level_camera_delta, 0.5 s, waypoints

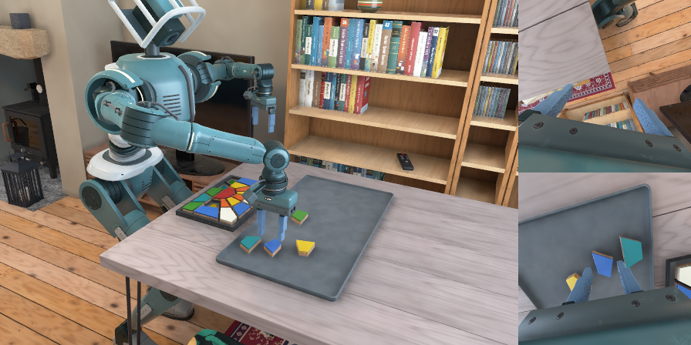R 44 566 942, 0 100 0, -88 0 48, 45. L 27 497 1645, 0 100 0, -51 0 86, 109. Base. Camera 621, 1 39 92, 100 -2 0

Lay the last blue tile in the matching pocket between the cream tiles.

R502528501500500500500 L500500500500500500500 B500500500
